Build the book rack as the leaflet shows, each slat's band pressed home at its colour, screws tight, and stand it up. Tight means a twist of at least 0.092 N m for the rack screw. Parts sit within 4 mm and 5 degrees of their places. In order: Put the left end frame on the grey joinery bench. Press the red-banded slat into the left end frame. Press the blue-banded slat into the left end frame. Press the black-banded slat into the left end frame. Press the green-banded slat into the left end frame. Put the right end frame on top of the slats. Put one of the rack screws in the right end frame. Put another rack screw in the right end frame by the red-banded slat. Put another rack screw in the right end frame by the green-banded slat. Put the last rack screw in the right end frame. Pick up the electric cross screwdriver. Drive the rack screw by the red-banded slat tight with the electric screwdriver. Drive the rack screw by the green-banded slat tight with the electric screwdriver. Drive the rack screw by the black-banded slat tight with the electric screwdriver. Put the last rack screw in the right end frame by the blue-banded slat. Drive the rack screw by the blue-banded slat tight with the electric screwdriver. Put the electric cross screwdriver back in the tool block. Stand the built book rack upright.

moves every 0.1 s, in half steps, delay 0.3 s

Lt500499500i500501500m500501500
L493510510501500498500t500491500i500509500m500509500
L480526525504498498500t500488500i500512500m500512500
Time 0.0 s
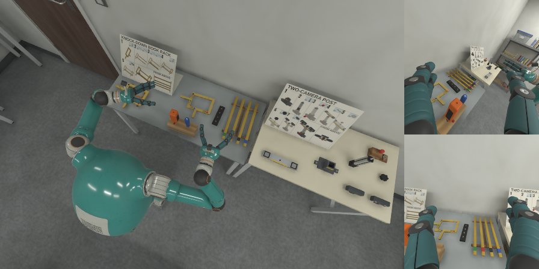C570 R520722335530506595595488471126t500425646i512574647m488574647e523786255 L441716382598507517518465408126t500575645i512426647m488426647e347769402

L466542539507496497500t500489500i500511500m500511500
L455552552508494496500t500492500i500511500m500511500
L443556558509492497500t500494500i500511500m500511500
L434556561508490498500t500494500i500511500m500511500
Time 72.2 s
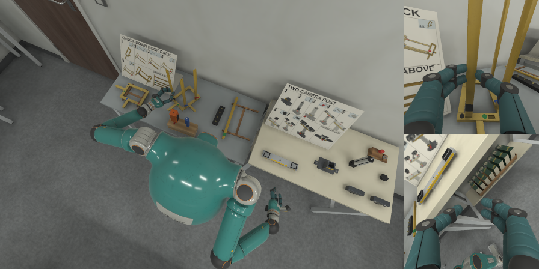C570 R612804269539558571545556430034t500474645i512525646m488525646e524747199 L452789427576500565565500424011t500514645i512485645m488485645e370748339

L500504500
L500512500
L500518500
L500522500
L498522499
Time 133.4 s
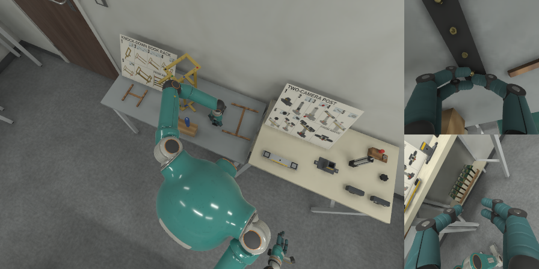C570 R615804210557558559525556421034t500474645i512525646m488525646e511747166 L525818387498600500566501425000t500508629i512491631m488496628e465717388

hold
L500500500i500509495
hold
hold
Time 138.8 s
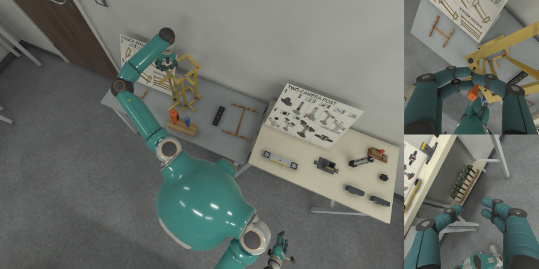C570 R615804210557558559525556421034t500474645i512525646m488525646e511747166 L453729428482598503596517521000t500508630i512491632m488497628e419684368

hold
hold
hold
hold
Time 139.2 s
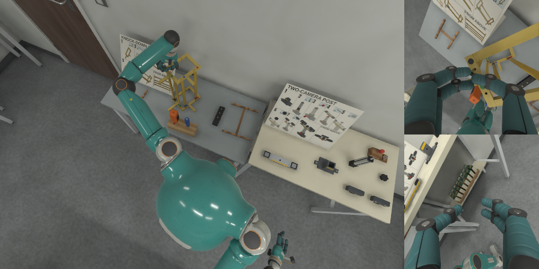C570 R615804210557558559525556421034t500474645i512525646m488525646e511747166 L453731427474597505595524521000t500508630i512491632m488497628e420684369

hold
L501500498499500494500
L501500498498500492500
L498500499498500492500
L498500499498500492500
hold
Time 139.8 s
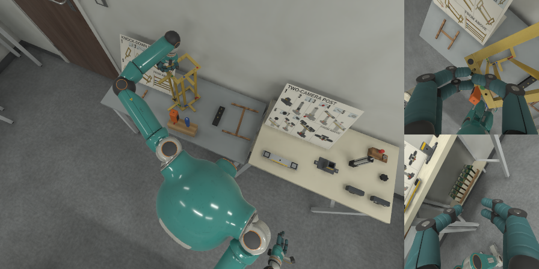C570 R615804210557558559525556421034t500474645i512525646m488525646e511747166 L454731427475597504595523521000t500508630i512491632m488497628e420684369

hold
Li500511492
hold
hold
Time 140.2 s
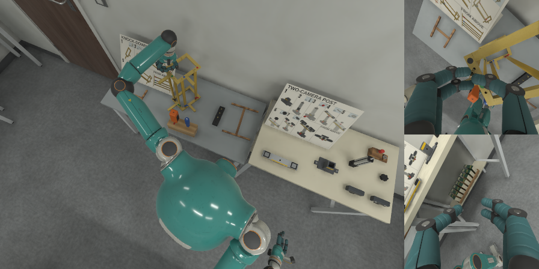C570 R615804210557558559525556421034t500474645i512525646m488525646e511747166 L453731427481598504596518521000t500508630i512491632m488497628e418684368

L502500501
L502502501
hold
L500502500
L500502500
L500504500
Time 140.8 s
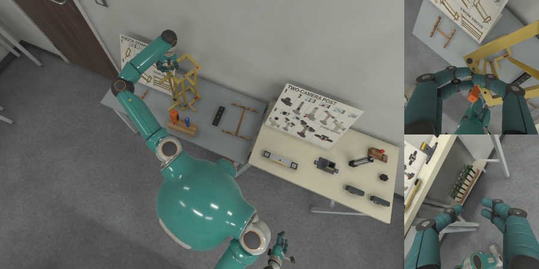C570 R615804210557558559525556421034t500474645i512525646m488525646e511747166 L454731427481598504596518521000t500508630i512491632m488497628e419684368

hold
L500502500
hold
hold
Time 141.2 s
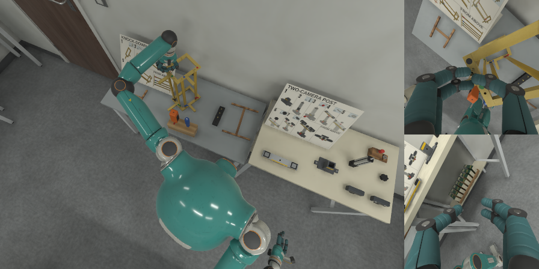C570 R615804210557558559525556421034t500474645i512525646m488525646e511747166 L454732427481598504596518521000t500508630i512491632m488497628e419684368

hold
L500502500
L500504500
L500506500
hold
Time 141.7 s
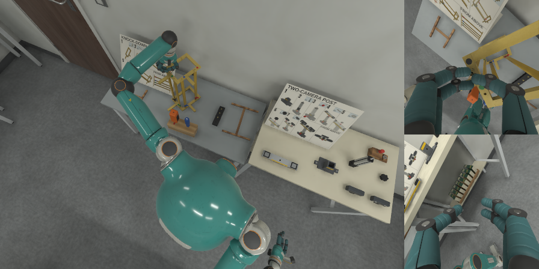C570 R615804210557558559525556421034t500474645i512525646m488525646e511747166 L454732427481598504596518521000t500508630i512491632m488497628e419684368

L500502500
hold
hold
Lt500497499i500508494
